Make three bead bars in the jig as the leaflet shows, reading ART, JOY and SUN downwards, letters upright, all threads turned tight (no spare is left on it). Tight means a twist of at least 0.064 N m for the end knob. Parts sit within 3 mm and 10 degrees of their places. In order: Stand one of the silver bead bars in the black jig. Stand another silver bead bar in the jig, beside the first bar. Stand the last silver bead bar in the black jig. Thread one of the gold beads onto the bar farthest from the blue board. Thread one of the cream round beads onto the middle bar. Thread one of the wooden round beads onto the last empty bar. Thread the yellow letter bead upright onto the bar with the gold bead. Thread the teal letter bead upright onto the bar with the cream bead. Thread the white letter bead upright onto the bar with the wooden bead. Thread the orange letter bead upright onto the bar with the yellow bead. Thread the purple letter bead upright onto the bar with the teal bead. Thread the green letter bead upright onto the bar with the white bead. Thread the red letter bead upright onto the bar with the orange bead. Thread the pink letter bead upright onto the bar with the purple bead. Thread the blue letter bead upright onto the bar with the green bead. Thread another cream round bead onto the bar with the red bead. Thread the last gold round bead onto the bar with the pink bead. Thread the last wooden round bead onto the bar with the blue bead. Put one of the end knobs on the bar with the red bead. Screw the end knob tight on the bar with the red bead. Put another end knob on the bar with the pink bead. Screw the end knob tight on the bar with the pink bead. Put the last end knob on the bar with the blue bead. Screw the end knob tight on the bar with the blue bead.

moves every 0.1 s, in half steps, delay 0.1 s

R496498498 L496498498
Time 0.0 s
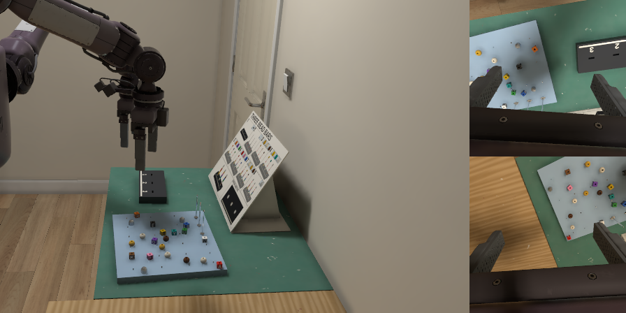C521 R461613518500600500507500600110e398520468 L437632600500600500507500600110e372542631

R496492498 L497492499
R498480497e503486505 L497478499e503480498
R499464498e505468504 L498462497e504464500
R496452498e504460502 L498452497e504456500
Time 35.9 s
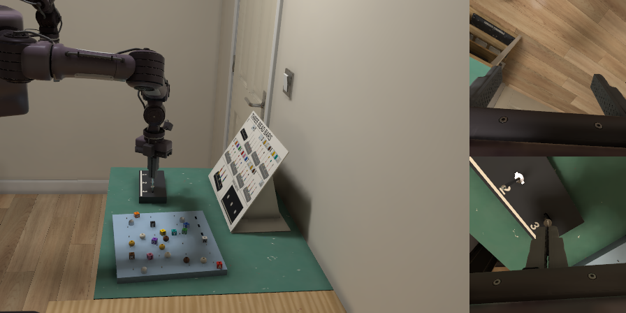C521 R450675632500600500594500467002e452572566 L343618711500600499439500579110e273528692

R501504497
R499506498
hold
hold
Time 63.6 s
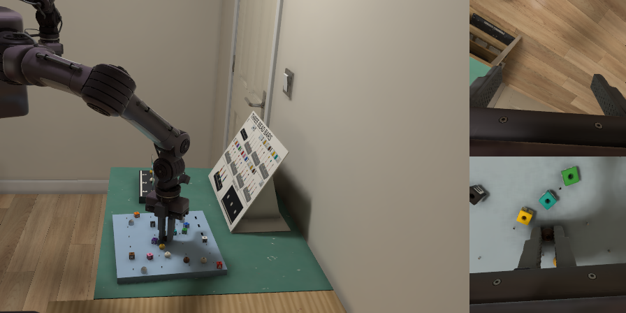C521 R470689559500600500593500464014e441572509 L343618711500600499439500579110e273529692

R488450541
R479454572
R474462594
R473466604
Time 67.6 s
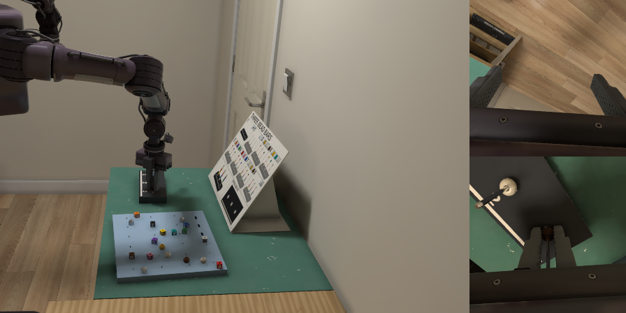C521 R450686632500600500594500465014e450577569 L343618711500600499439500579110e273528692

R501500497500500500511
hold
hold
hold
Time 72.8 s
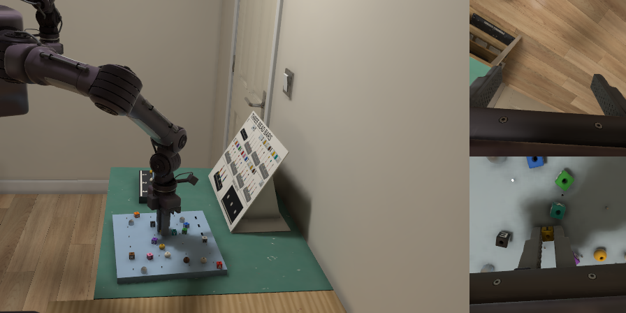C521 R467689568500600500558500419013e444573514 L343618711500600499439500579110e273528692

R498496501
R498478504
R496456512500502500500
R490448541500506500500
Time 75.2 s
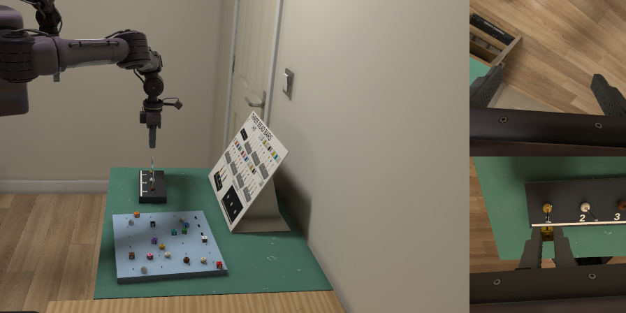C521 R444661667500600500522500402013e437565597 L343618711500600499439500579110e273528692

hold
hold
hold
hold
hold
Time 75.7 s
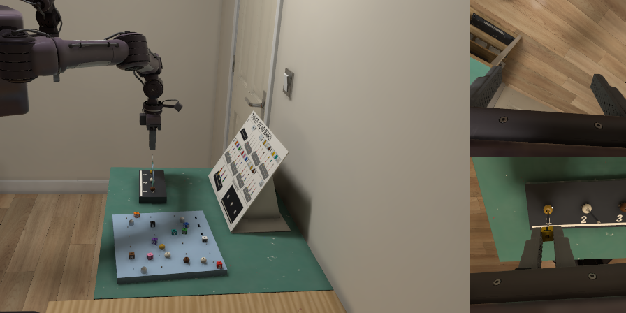C521 R444662667500600500522500402013e437567597 L343618711500600499439500579110e273528692

R500498496
R500498493
hold
hold
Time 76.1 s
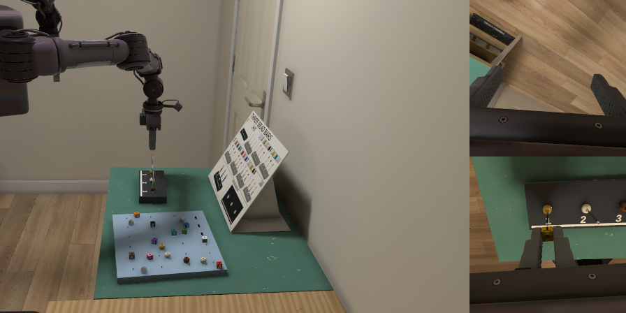C521 R444662666500600500522500402013e437566597 L343618711500600499439500579110e273528692

R499498498
R499500498500502500500
R500512496
R500524496
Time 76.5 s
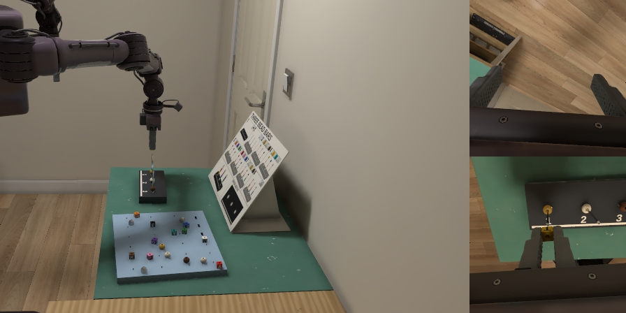C521 R444663667500600500521500402013e437567597 L343618711500600499439500579110e273528692

R500524496
R501520497500502500500
R498528497
R498540497
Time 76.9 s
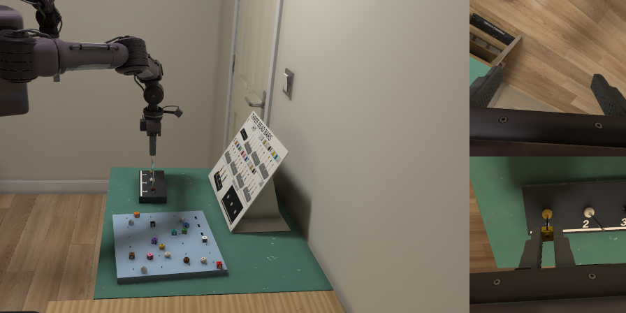C521 R444668667500600500520500402013e436570598 L343618711500600499439500579110e273528692

R501548497
R498552497
R498544497
R500528496
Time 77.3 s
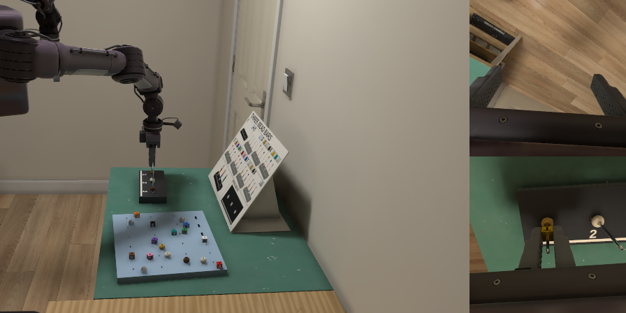C521 R444679667500600500520500402013e433576600 L343618711500600499439500579110e273528692

R500512496
hold
hold
hold
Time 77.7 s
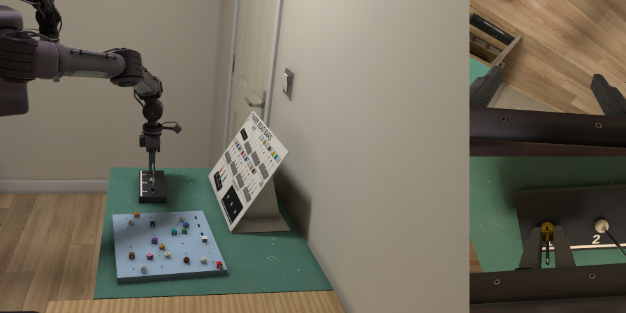C521 R444682667500600500520500402013e433579601 L343618711500600499439500579110e273528692

R498500497500500500512
hold
hold
hold
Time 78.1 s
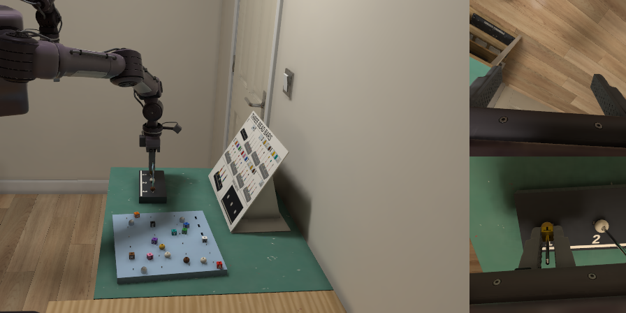C521 R444682667500600500520500402020e432579601 L343618711500600499439500579110e273528692

hold
hold
R500488496
R501466497
R501442497
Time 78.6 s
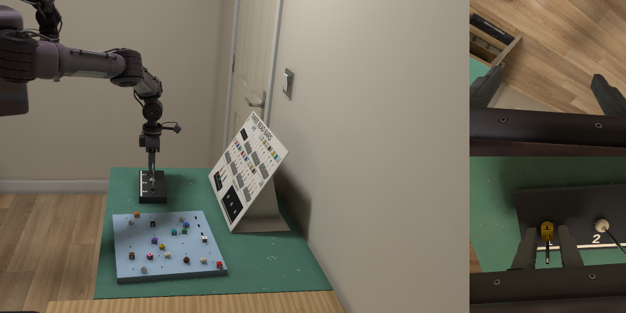C521 R444682666500600500520500402025e433578600 L343618711500600499439500579110e273528692

R500422496
R502420485
R511434460
R523458431e538464441
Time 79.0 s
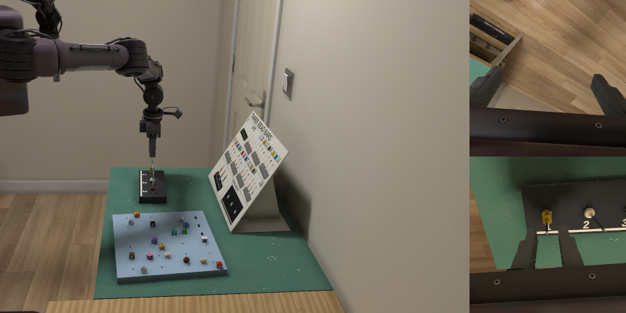C521 R444667666501600500520500402025e437570596 L343618711500600499439501579110e273528692

R535480408
R540498390
R540510386
R538514387
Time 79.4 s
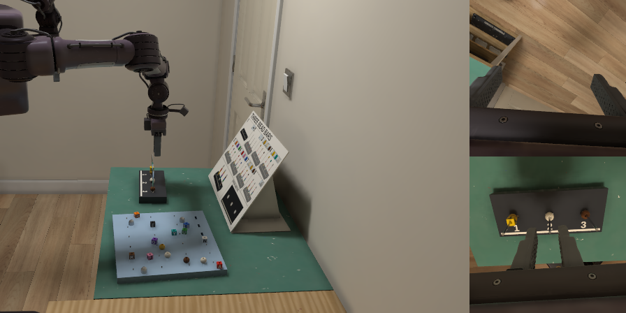C521 R452661647501600500520500402025e448564578 L343618711500600499439501579110e273528692

R535518386498498501500
R533522387
R532524388500498500500e507498409
R531524387500496500500
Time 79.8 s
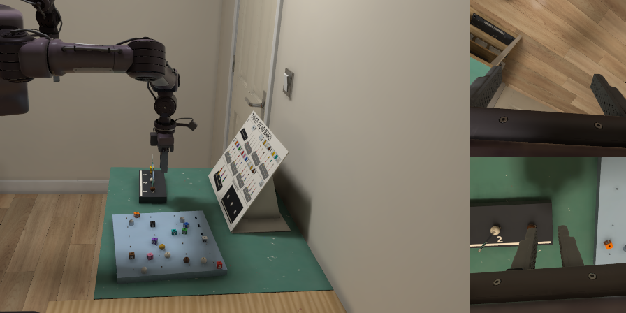C521 R460665623500600500521500402025e453564556 L343618711500600499439501579110e273528692

R530526385
R528528386500496500500
R526528387500496500500
R525526388500496500500
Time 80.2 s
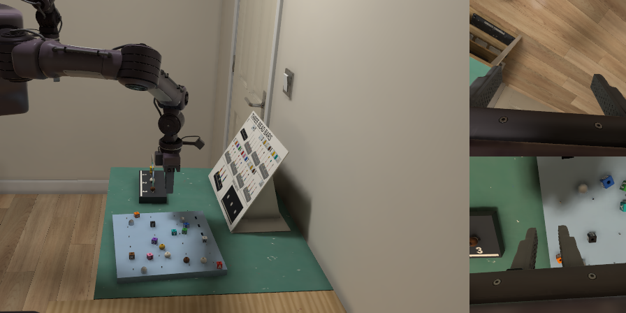C521 R468671598500600500524500403025e452565535 L343618711500600499439501579110e273528692

R522526395500496500500e474516429
R518528408500496500500e477518444
R514532432e483520466
R509532454500498500500e491522482
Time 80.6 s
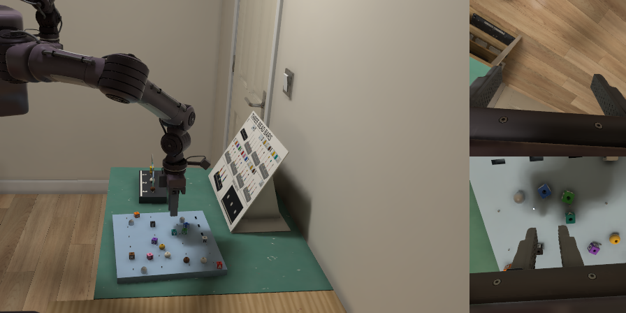C521 R473678575500600500527500404025e447568519 L343618711500600499439500579110e273528692

R504528476
R501520490
hold
hold
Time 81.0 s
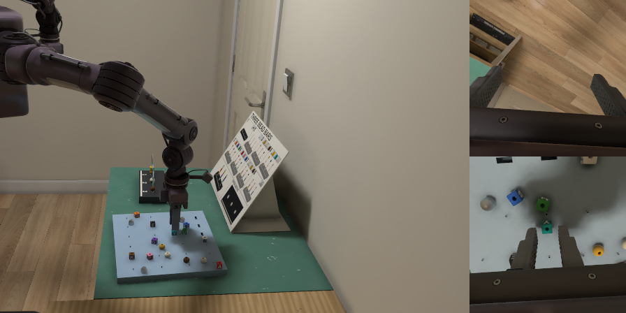C521 R475684569500600500528500404025e445571516 L343618711500600500439500579110e273529692

hold
hold
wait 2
R498500501
hold
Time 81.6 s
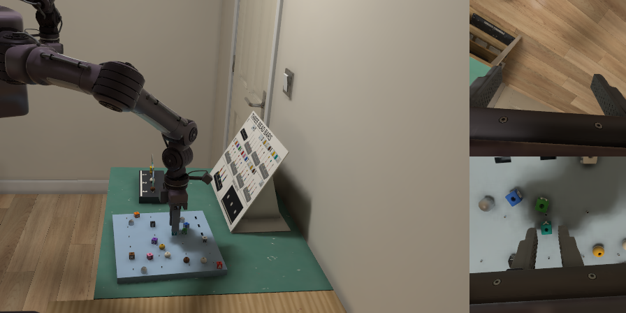C521 R475684569500600500528500404025e445571516 L343618711500600499439500579110e273529692

R498498501
hold
hold
R497508499500502500500
R497518499500504500500
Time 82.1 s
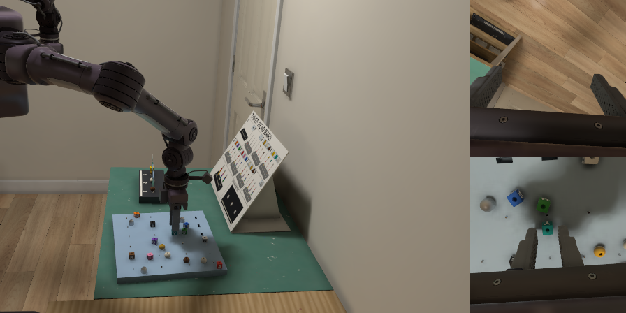C521 R475685569500600500527500404025e445571516 L343618711500600499439500579110e273529692

R497520499
R499516498
R499508498
hold
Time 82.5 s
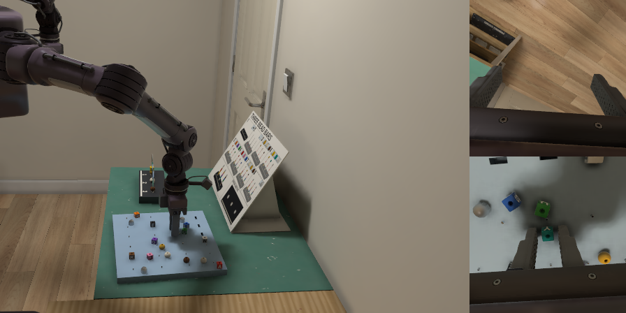C521 R475689569500600500526500403025e446573518 L343618711500600499439500579110e273529692

hold
R497498499500500500475
hold
hold
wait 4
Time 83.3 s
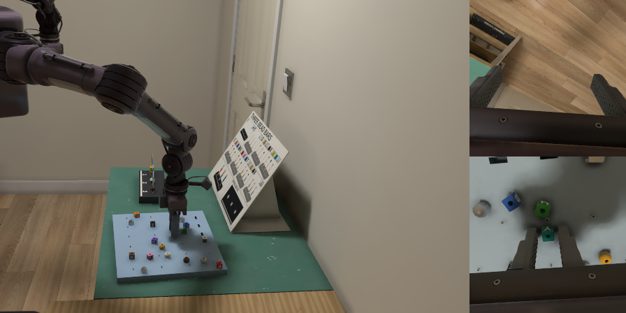C521 R475689569500600500526500403025e446573518 L343618711500600499439500579110e273529692

hold
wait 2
R499496498
R498478501
R495458510
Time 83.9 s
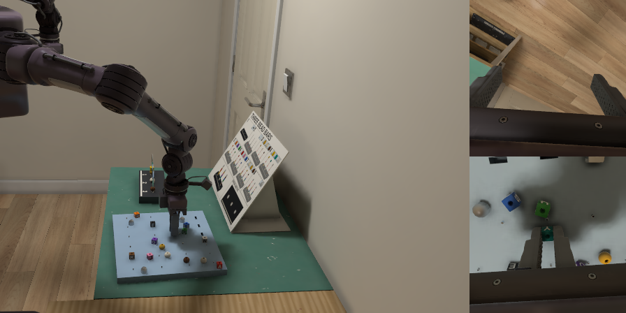C521 R475689569500600500526500403013e446573518 L343618711500600499439500579110e273529692

R487450536
R477452566500502500500
R471458589
R470466599499502498500
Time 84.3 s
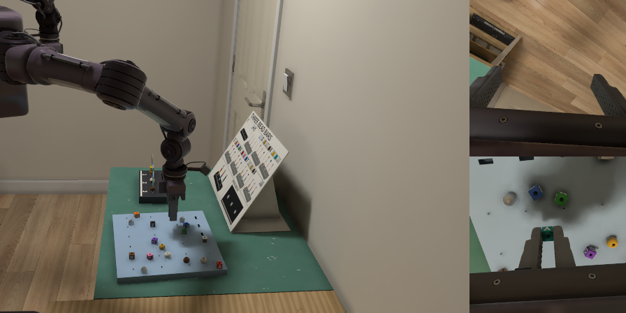C521 R472679577500600500525500403013e447570519 L343618711500600500439500579110e273529692

R469466602500502500500
R468464600e526490583
R468464600500502500500
R466464601
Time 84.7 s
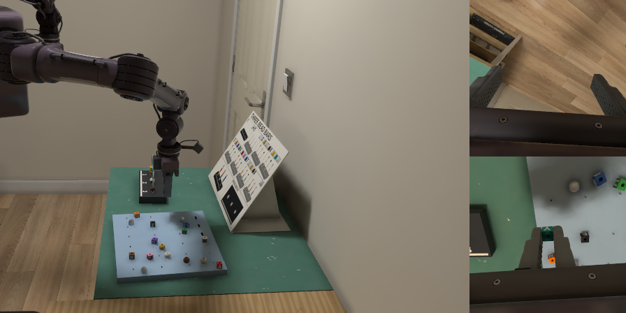C521 R465672599500600500524500403013e452569534 L343618711500600499439500579110e273528692

R465466599500502500500
R467466598
R465468599500502500500e496480596
R466470597e489470599
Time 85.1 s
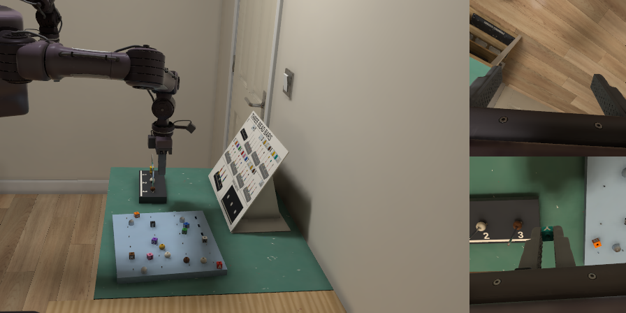C521 R458664622500600500523500403013e453567554 L343618711500600499439500579110e273528692

R467472591e481476594
R467480579502502499500e476476583
R473494562e477488569
R481510545
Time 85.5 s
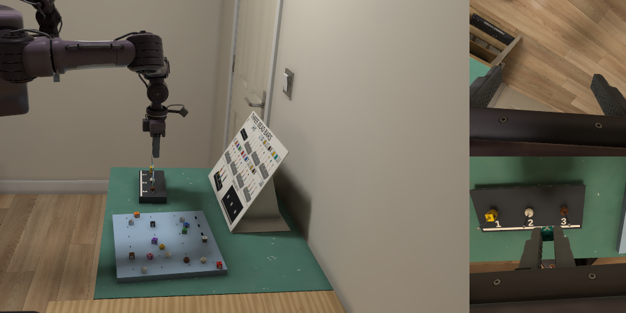C521 R450659643500600500521500402013e449561574 L343618711500600499439500579110e273528692

R489518524501500502500
R495518508
R499512498
hold
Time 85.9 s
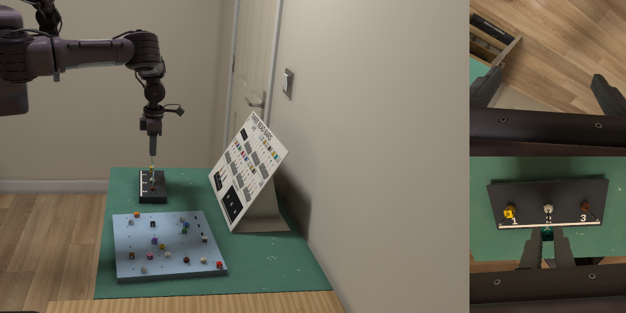C521 R447662650500600500521500402013e447563581 L343618711500600499439500579110e273528692

hold
hold
hold
hold
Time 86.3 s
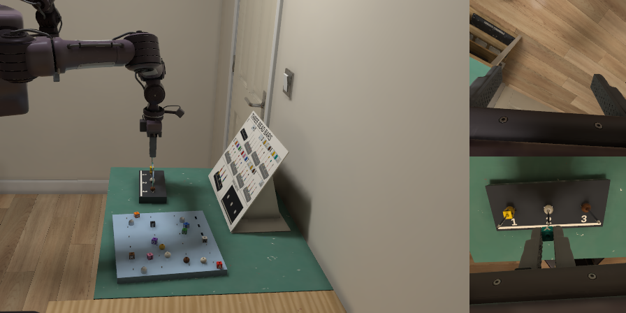C521 R447662650500600500521500402013e446563581 L343618711500600499439500579110e273528692

R501498494
hold
hold
hold
R498512497
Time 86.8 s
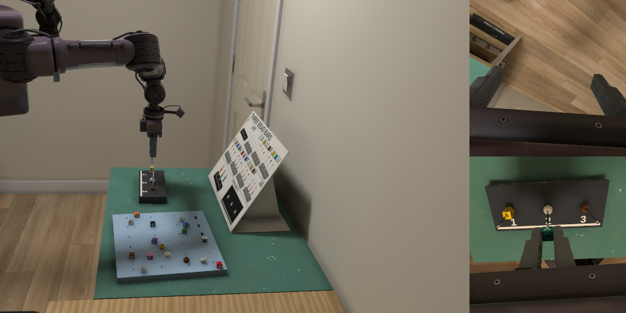C521 R447662649500600500521500402013e447563581 L343618711500600499439500579110e273528692

R498526497
R500526496
R501520497
R501528497
